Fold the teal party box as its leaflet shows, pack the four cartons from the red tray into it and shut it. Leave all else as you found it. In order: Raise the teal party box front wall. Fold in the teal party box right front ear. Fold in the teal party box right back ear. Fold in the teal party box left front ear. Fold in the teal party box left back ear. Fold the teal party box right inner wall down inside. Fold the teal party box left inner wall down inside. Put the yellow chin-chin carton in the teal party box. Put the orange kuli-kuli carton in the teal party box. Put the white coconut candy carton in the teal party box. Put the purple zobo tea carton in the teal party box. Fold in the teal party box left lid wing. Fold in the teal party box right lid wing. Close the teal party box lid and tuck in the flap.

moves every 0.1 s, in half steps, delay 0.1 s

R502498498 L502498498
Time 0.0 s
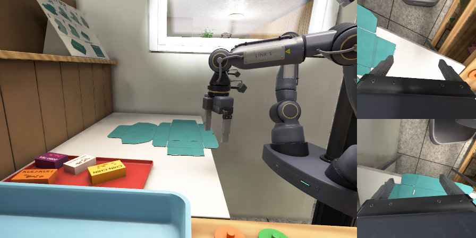C514 R557543527500600500529500404110e632466517 L530550409500600500529500404110e605479388

B504500496
B515501487
B529502476
R498500498 B543502465
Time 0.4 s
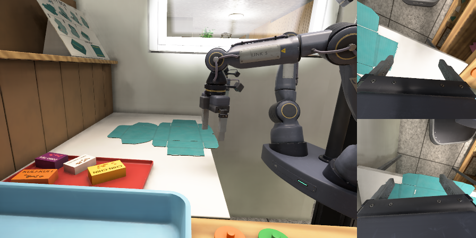C514 R554543529500600500526500403110e629466515 L523550412500600500525500403110e596480388

R498500498 L498502498 B552501457
B558501452
B559502452
B556502453
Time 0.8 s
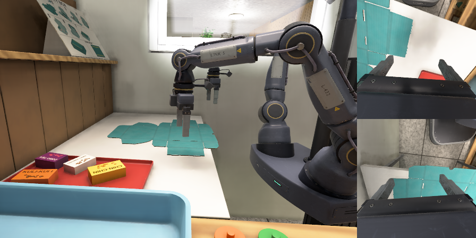C514 R543543535500600500512500401110e616466512 L496550423500600500512500401110e566480389

B550501458
B539501467
B525501479
B511501491
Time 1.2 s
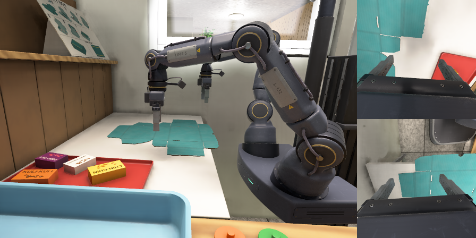C514 R536543541500600500502500400110e607466510 L479551434500600500502500400110e545479393

hold
hold
hold
hold
